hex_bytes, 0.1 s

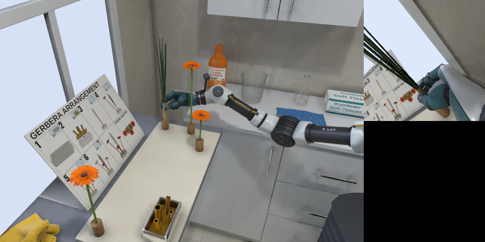R -71 638 1035, -74 20 -64, -65 0 76, 7, tips 15 36 124, 23 58 126, 6 58 125, -10 40 59, -21 40 54. Base. Camera 759, 0 57 82, 100 0 0

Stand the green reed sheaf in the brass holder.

8757FD7E8800800800FFF8008008008008008008008008008018077F4800800800800800800
